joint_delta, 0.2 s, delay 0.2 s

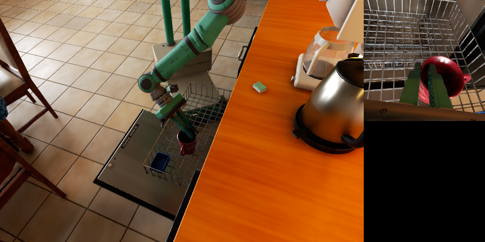R joints -3 74 126 86 143 91 34, 661 -198 112, 62 45 -64, 63 -77 7, 15. Camera 1195 -330 878, -62 11 -78, 25 96 -7

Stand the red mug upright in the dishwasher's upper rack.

R506473504466519481501485
